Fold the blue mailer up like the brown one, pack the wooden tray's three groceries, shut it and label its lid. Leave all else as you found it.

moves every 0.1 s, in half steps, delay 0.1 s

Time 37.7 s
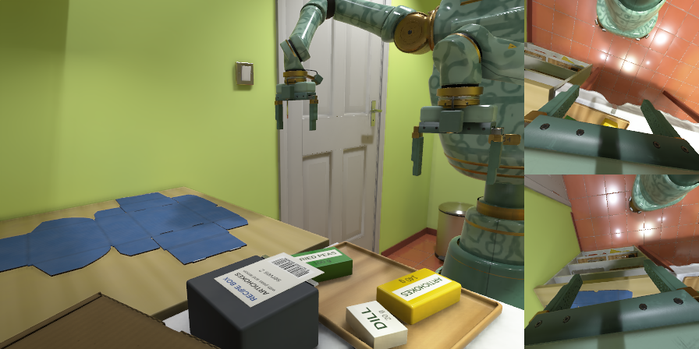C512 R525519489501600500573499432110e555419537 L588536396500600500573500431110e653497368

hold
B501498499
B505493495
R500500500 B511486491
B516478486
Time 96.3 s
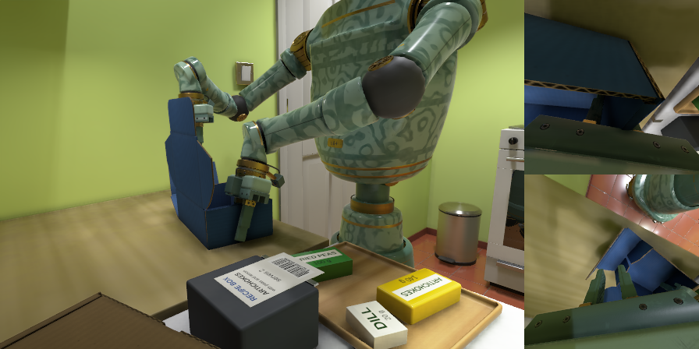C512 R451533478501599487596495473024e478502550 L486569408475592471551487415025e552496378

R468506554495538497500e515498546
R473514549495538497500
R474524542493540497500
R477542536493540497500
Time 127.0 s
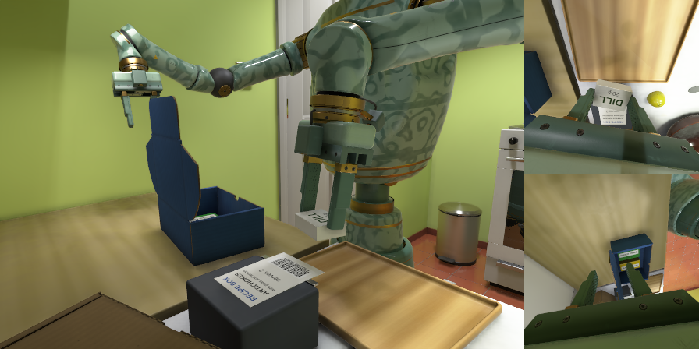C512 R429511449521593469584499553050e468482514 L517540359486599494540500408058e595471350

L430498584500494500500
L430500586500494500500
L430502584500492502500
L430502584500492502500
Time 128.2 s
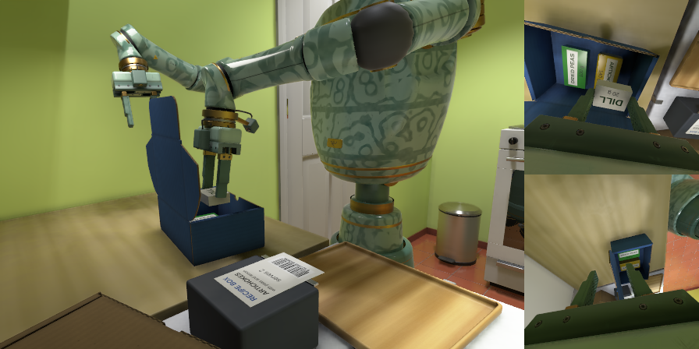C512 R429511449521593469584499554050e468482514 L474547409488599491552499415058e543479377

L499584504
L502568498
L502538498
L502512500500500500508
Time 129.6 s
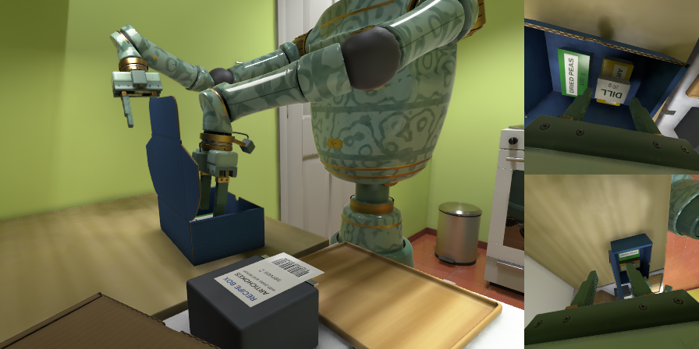C512 R429511449521593469584499554050e468482514 L474550409487599492552500415050e544481377

L520444473501520508500
L520466471504530512500
L525476468504536514500
L529476463504536514500
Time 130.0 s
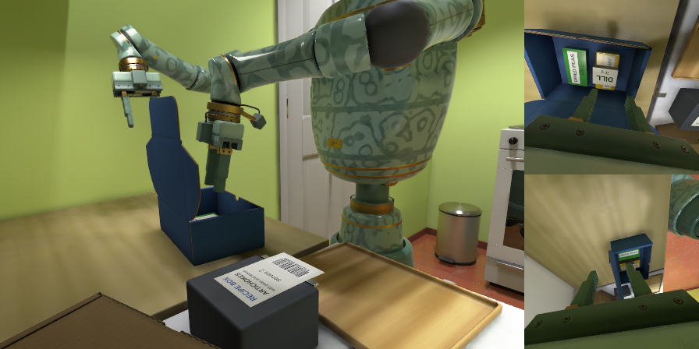C512 R429511449521593469584499554050e468482514 L478539403479598496537504407049e553478367

L530474459502536514500
L532474457502536514500
L532476457502536512500
L530476459504536512500
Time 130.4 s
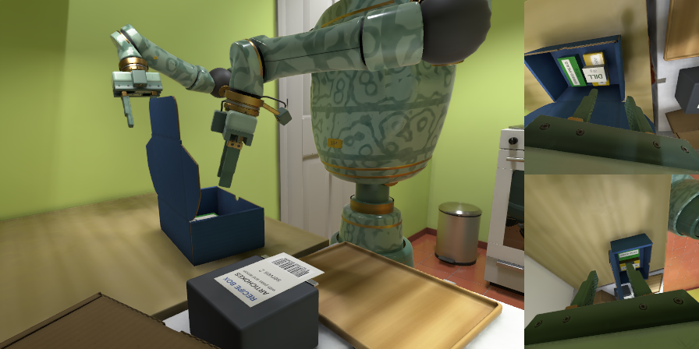C512 R429511449521593469584499554050e468482514 L485534394469595505510509401049e568477358

L530476459504536514500
L530476459504536514500
L528476461502536514500
L525478466502538514500
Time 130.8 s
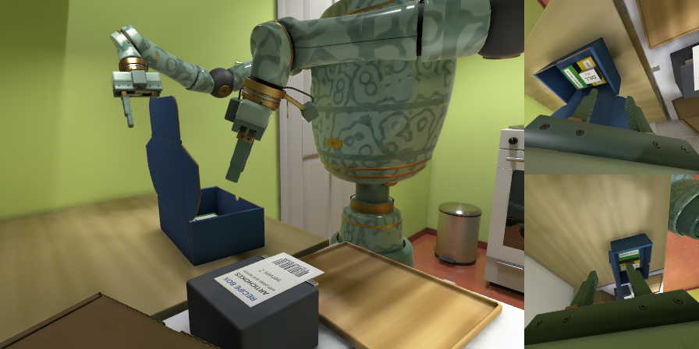C512 R429511449521593469584499554050e468482514 L491529386463591516484511402049e581476353

L519480469504538514500
L514480472504536514500
L508478471502536514500
L503474465502536514500
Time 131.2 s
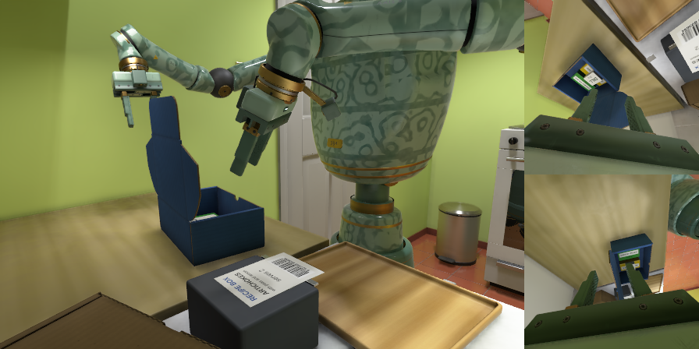C512 R429511449521593469584499554050e468482514 L494525379460587529457510410049e588476352

L492468461502536514500
L478464461504536514500
L467464467504536514500
R503502495 L461468472502536514500
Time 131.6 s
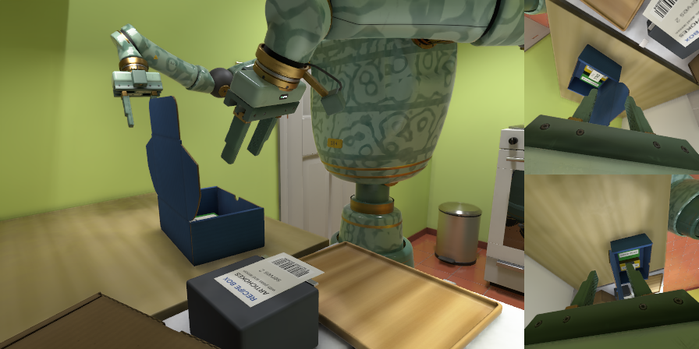C512 R429511449521593469584499553050e468482514 L491518371461582542435507425049e584476352

R522518470500502500500 L462474477502536516500
R537532448500502502500 L465484485502534514500
R530524457 L462508502502526510500
R513508482 L458528519501514506500
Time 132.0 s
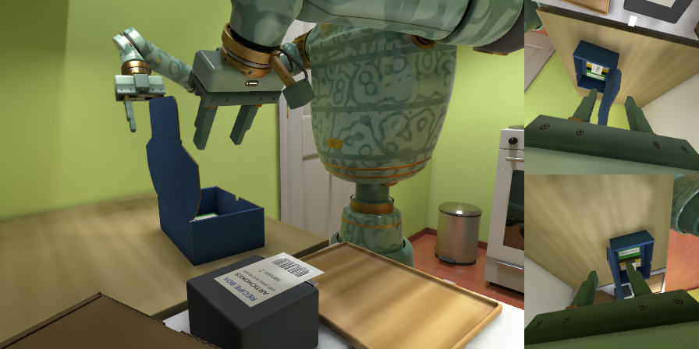C512 R434516442520593469585500553050e470485510 L483514367465577553417501444049e571476356

L471526521498506502500
hold
hold
L504500497500498500500
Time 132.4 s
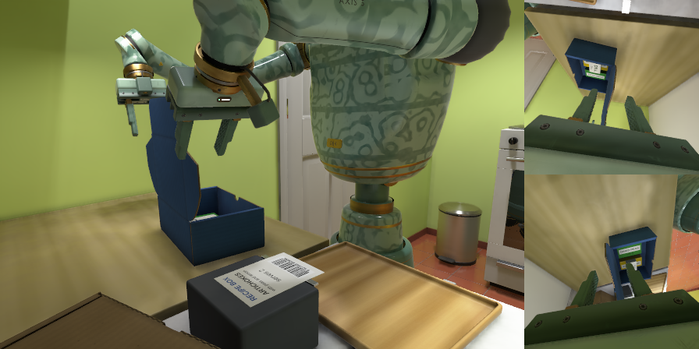C512 R434516441519593469585500553050e470485510 L478518370466577555415500448049e567478359

hold
R500500502
R502510498 L495508507
R506530489 L487526520e489506508
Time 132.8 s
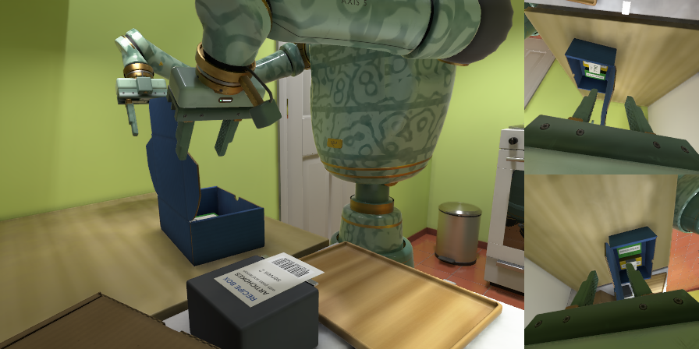C512 R434516441519593469585500553050e470485510 L478518370466577554415500447049e567478359

R507544483 L480540529
R507550483 L477544532
R506538487 L484534525
R505518495 L492516513
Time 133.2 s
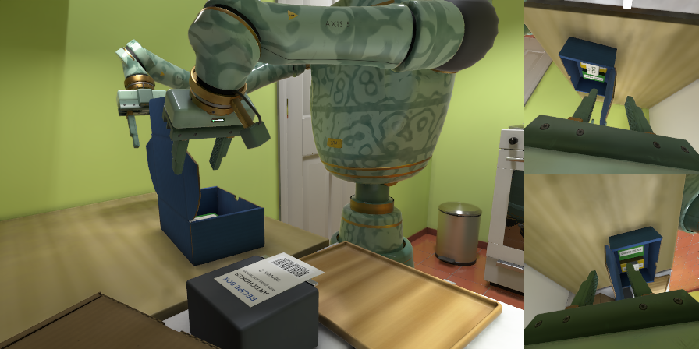C512 R436525438520593469585500553050e473489507 L474527375466577555415500448049e563481362

hold
hold
R500498500498502500474 L500498502500500500474
hold
